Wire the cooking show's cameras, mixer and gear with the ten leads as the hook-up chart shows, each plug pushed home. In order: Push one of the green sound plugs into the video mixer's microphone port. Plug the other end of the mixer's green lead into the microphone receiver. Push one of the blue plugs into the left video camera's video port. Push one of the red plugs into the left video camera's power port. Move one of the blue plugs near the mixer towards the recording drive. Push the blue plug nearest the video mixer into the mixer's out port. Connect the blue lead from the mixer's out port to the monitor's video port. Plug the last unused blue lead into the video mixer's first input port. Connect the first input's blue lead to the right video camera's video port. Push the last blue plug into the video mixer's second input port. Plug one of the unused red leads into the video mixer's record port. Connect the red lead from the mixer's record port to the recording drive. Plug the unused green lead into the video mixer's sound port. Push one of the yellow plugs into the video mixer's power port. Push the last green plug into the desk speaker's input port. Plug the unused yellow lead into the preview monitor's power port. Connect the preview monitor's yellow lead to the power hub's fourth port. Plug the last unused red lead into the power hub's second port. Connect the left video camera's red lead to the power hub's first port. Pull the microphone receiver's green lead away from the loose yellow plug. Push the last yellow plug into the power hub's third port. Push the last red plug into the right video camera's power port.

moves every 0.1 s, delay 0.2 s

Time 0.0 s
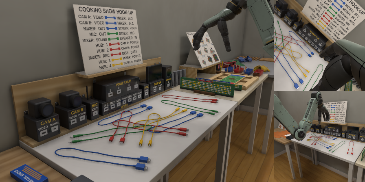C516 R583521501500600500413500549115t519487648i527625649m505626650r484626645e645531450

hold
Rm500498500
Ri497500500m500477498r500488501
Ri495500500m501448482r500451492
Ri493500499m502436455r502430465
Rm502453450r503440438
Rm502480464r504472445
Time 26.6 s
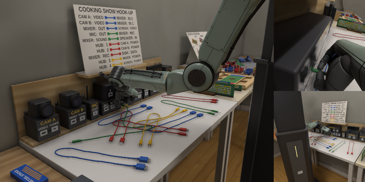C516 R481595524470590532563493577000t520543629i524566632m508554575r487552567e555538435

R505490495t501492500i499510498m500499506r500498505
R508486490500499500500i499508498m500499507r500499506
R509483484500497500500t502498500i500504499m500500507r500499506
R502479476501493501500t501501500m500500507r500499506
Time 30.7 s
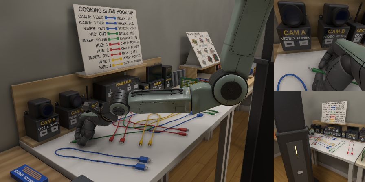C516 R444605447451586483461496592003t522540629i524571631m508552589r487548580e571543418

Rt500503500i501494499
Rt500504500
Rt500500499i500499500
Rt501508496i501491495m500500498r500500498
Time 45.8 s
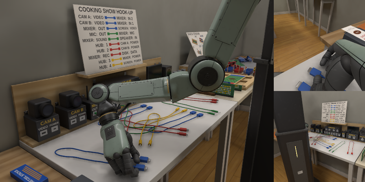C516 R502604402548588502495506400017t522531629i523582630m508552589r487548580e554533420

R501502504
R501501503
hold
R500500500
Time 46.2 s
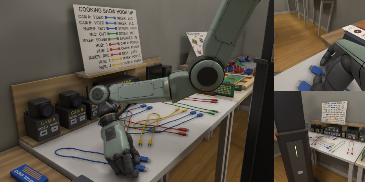C516 R502605403548588502494505400017t523531629i523582630m508552589r487548580e554533421

hold
Ri500499500
Rt500504500i501496500
Ri501495500
Rt500504500i501495500
Ri500495500
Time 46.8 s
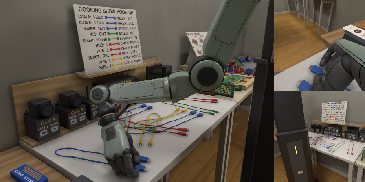C516 R502605403548588502494505400014t523533629i523580630m508552589r487548580e554533421

Ri500495500
Rt499502499i500495500
Rt500503499i501495500
Rt500505497i501494497m500500499r500500499
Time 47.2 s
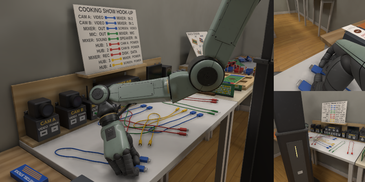C516 R502605403548588502494506400008t523536629i524574631m508552589r487548580e554533421

Rt502514493i503487492m500500496r500500497
Rt503522489i504480487r500500496
R500499500t503522489i504480487m500500496
R500496500t503524488i504478486m500500496r500500497
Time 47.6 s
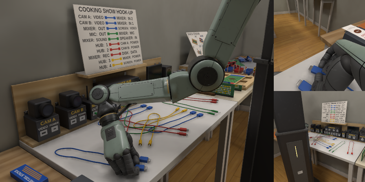C516 R502605403548588502494506400006t522537628i525572630m508552587r487548578e554533421

R500490500i504477486m500500496r500500497
R500485500m500500496r500500497
R501485500i505477485m500500496r500501497
R501488500500500500500m500500496r500501497
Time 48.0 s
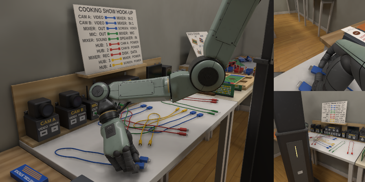C516 R502602403547588502494506400005t522538628i524572631m508552582r487548574e554533421

R500493500
Rm500501497r500501497
hold
hold
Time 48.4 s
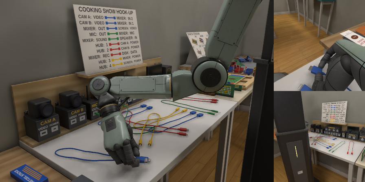C516 R502598403547588502494506400005t522538628i524572631m508553578r487549571e556534420

R500497499500502500500r500501498
R499495497500505500500
R498494495500511500500
R497494492500517500500
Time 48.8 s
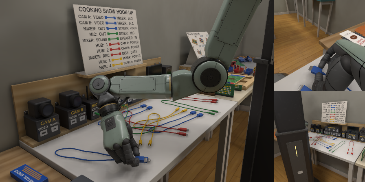C516 R502597402547588501492506400006t522538628i524572631m508553576r487551568e556534420

R497495489500521500500
R496496488500524500500
R496497489500524500500
R497497489499521500500
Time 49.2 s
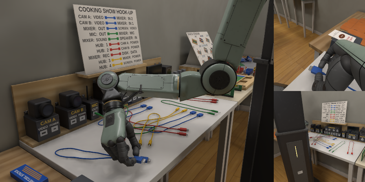C516 R500595398546588489465506406006t522538628i524572631m508553576r487551567e563536420

R498498492499516501500
R499499495500510501500
R500499498500505500500
hold
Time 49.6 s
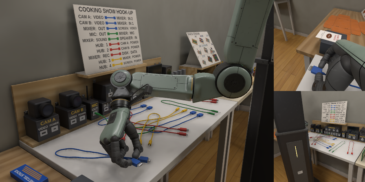C516 R498593393541588476440505420006t522538628i524572631m508553576r487551567e573537418

hold
hold
hold
Rt504523488i505477484m500501500r500501500e501504500
Re501508500
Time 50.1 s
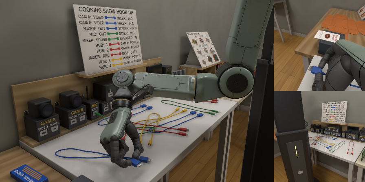C516 R498593393540588475438505422006t522538628i524572631m508553576r487551567e575538418

R500499499e501510500
Re500512500
Re500515500
Re500517500
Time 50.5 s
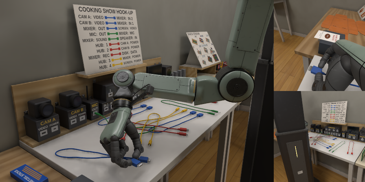C516 R498593393540588475438505422006t522538628i525572631m508554576r487552567e575541418

Re499518500
Re499519500
Re498520500
Re497520501
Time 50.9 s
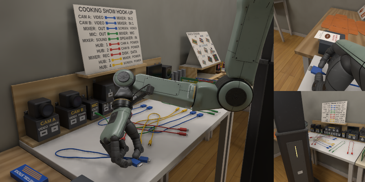C516 R498593393540588475438505422006t522538628i525572631m508554576r487552567e575548418

Re496520501
Re496520501
Re496520501
Rt505523489e495519501
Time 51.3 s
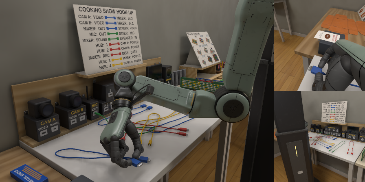C516 R498593393540588475438505422006t522538628i525572631m508554576r487552567e574557418

R500500500e495518501
Re495517501
Re496514501
Re496512501
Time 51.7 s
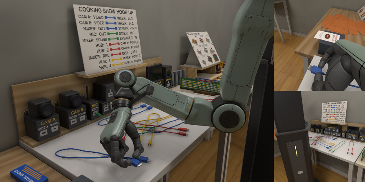C516 R498593393540588475438505422006t523538629i525572631m508554576r487552567e572565419

R500501500e497510501
Re498507500
hold
hold
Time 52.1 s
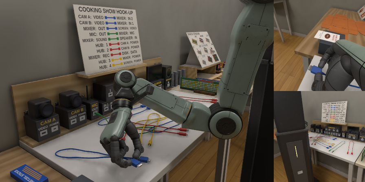C516 R498593393540588475438505422006t523538629i525572631m508554576r487552567e571571419

hold
hold
R499500499500504500500
R497499498500509500500
R495498495500516500500
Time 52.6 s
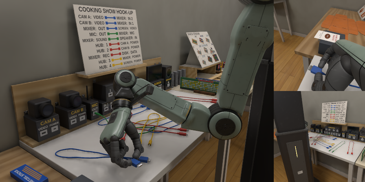C516 R498593393540588474438505422006t523538629i525572631m508554576r487552567e570572419

R493497493500522500500
R492497492500526500500
R492496492500528501500
R491497493500528501500
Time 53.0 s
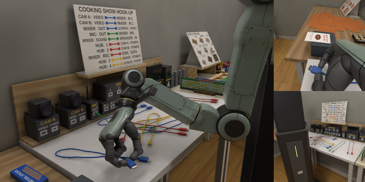C516 R495592390532588464419506442006t523538629i525572631m508554576r487552567e577572418

R490497494500528500500
R490498496500528500500
R489498498501528501500
R489498499501528501500
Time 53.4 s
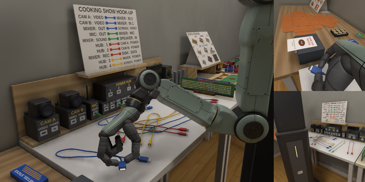C516 R490591387514588454402506481006t523538629i525572631m508554576r487552567e589573416

R488498499500528501500
R488499500500528501500i505477483
R488499501500527501500
R488498503500527501500
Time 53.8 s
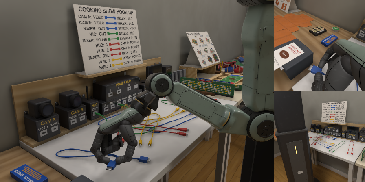C516 R484590386494588453403506524006t523538629i525572631m508554576r487552567e597572417

R487498504501528500500
R487499505501528500500
R486499505500528500500
R485497507500527500500
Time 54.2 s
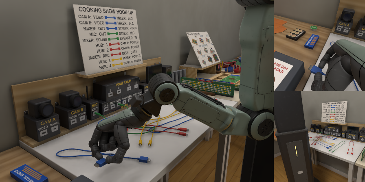C516 R478589388475588460422506562006t524538629i524571631m508554576r487552567e595572419

R484494509501526500500
R480487514501526500500
R475481520502525499500
R470481526502524499500
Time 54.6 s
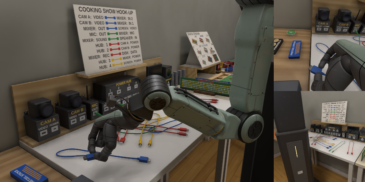C516 R470587393460588473453505588006t524538629i524571631m508554576r487552567e584573415

R467483530502525500500
R464489533502526500500
R463495533503527499500
R464500532503526499500
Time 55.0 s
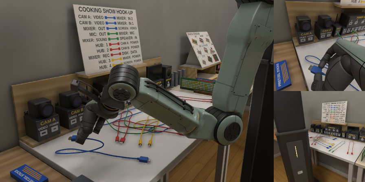C516 R456579406453588492490504599006t524538629i524571631m508554576r487552567e564570408

R466504531502525499500
R470510529501522499500
R473516525501519499500
R477521520501516499500
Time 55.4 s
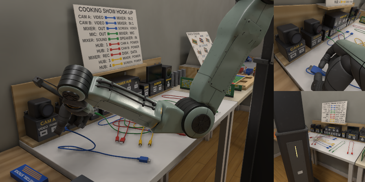C516 R441580421455588513529501596006t524538629i524571631m508554576r487552567e542562404

R480523518501513499500
R481523517501511500500
R480519517501508500500
R481514516500505500500
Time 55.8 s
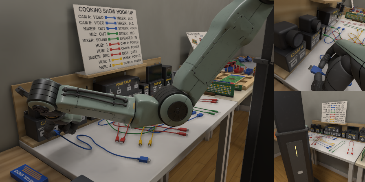C516 R431590430461589525551498586006t524538629i524571631m508554576r487552567e526553404

R483508514
R487503510
R492501506
R496500503
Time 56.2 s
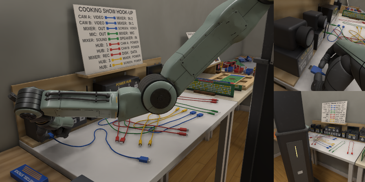C516 R423595437463589528557498582006t524538629i524571631m508554576r487552567e516545406

hold
hold
R500500501498498501500
R499500502497495502500
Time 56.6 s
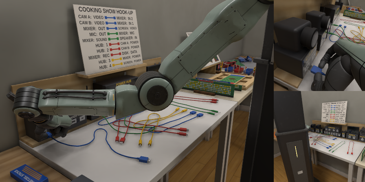C516 R421595439463589528557498582006t524538629i524571631m508554576r487552567e514543406

R498499503498496501500
R496499504499498501500
R494500504
R493500504
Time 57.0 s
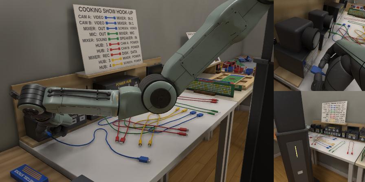C516 R421595439460589523552502585006t524538629i524571631m508554576r487552567e516545408

R492499505
R489498506
R488498506
R490500505
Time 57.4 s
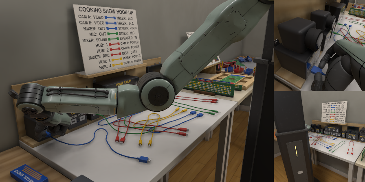C516 R419595441460589523552502585006t523538629i524571630m508554576r487552567e515544408

R492499503
Rt503524486i505478486
hold
hold
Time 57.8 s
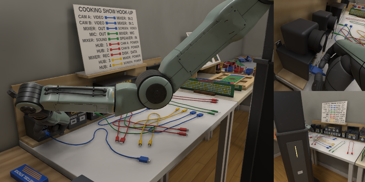C516 R418595442460589523552502585006t522538629i524571630m508554576r487552567e513542409

R493500503499499500500t501513494i502488494
R494500502t501500500i500499500
R496500501t501499500i500501500
R499500500
Rt500498500i500501500
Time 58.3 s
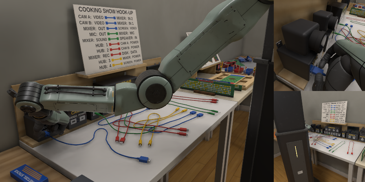C516 R417595442459589522552503585006t522538629i524572631m508554576r487552567e513542409

R503499498t500498500i500501500
R504496497t499495500i499504500
R505492496t500497500i499505500m500499503r500499502
R509487495500499500500t500499500m500498508r500497507
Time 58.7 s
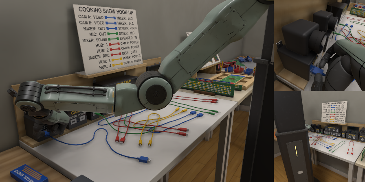C516 R418594441460589522552503586009t523536629i524573630m508554576r487552567e514543409

R514484493500497500500t500502500m500498509r500497508
R517484495500492500500m500499508r500498508
R518485498500487500500m499500506r500499506
R519487501500485500500
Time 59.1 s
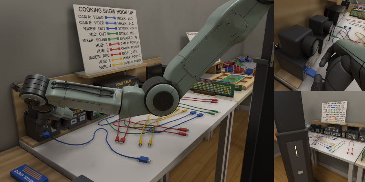C516 R422588439459589520548503588012t522534629i523578631m508552584r487549574e518547408

R519488505500482499500r500500502
R519488507500479499500m500500501
R520488508500477500500r500500501
R522489510500474500500
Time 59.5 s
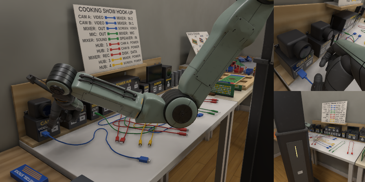C516 R431582439456589508524503597011t522535629i523578631m508552589r487548579e532558411

R525491510500470499500
R527494511500468499500
R528498511499468500500
R527500510499468500500
